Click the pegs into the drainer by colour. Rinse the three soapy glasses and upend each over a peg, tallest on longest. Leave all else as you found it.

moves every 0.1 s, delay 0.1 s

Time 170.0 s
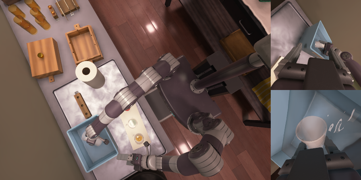C581 R430766206479592467529539588060e488679267 L480730184413549493454426549094e560642211

R503504499494510489500 L490495505501505504500
R504503497493511487500 L489494506501505504500
R505503498493511486500 L489494507501505505500
R506502498493511486500 L489493507501505505500
R508504498492512486500 L490493507501505505500
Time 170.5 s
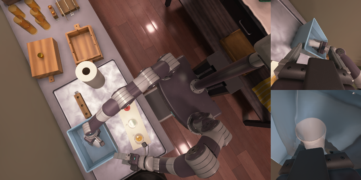C581 R431768205492591459553538576061e484684268 L474728187410543501464422551094e557644209

R509505498492512487500 L490493506501505505500
R509505498493511488500 L490494506501505505500
R508504497494509490500 L490494505501505505500
R506501495495508494500 L491494505501504505500
R504498494497506497500 L493495504501504504500
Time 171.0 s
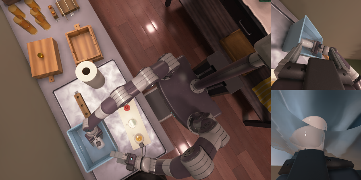C581 R435771203503586448574533559061e482688270 L468725189407535510475419553094e554647207

R502497496498504499500 L497497504
L500498502
hold
R501498502500500500500 L501499501
R501497501500500499500
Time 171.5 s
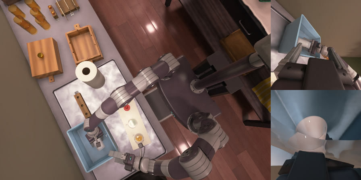C581 R436771201502584446577533554061e482687270 L467724190406532513479418553094e553648206

R501491499498501498500 L500499501
R501484497495502498500 L498498501500501501500
R501478497493502497500 L497497502501502502500
R501475497492503496500 L497497503501502502500
R501474497491503496500 L497497503500502501500
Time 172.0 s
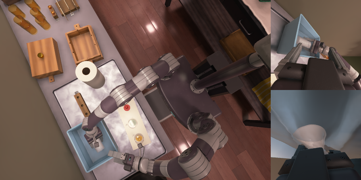C581 R436764200504580440580534550061e482685271 L466723190406531515481417552094e552649205

R501473497491503496500 L497497503500502501500
R502473498492504496500 L497497502501502502500
R502473499492504496500 L496497502501502502500
R502472499491504496500 L496497502501503502500
R502472500491504496500 L496497503501503502500
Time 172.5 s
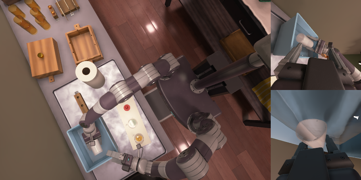C581 R436751198505570428585534539060e483677274 L463722191406528519485416552094e551650204

R504469503491505496500 L494496503501504503500
R505465505490507496500 L490495505502505505500
R508458511488509496500 L484493509503508508500
R510456515488509496500 L479492512504510509500
R510463514490506496500 L481493512504509508500
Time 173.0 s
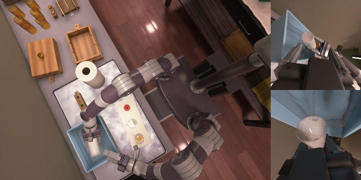C581 R438733201499554416592534521060e487666280 L457720194406519530498413550094e547654202

R509475510493503497500 L486495510503506507500
R505488505496501498500 L493497505
R502495502
hold
hold
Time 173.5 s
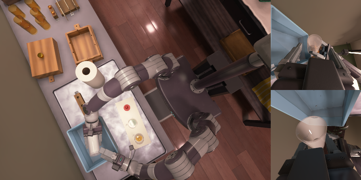C581 R441724204497547412594532514060e491657285 L451719197408511537508412546094e542660200

hold
hold
hold
L501499501
hold
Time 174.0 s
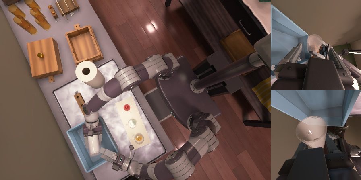C581 R441724204497547412594532514060e491657285 L452719197408511537508412546094e542660200

hold
hold
hold
hold
hold
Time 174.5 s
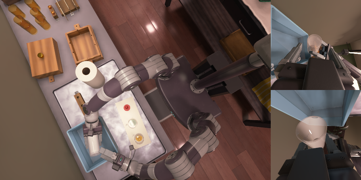C581 R441724204497547412594532514060e491657285 L452719197408511537508412546094e542660200

hold
hold
hold
hold
hold
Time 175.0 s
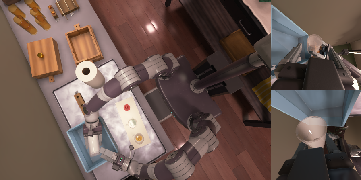C581 R441724204497547412594532514060e491657285 L452719197408511537508412546094e542660200

hold
hold
hold
hold
hold
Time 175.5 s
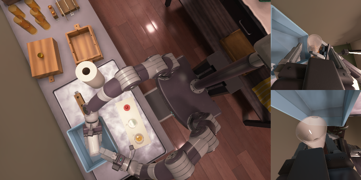C581 R441724204497547412594532514060e491657285 L452719197408511537508412546094e542660200

hold
hold
hold
hold
hold
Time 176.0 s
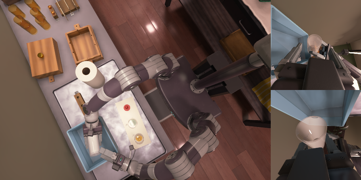C581 R441724204497547412594532514060e491657285 L452719197408511537508412546094e542660200

L500499501
L495500503
L489501505
L484502507
L482503508
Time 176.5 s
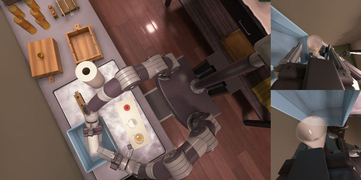C581 R441724204497547412594532514060e491657285 L448719198408511537508412546094e540661201

L484503508499499500500
L488502506
L494500504
hold
hold
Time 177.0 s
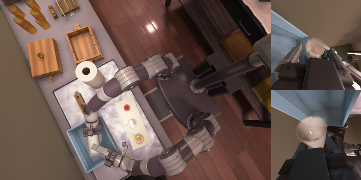C581 R441724204497547412594532514060e491657285 L441721201407511536508412547094e536664203

hold
hold
hold
L501499500
hold
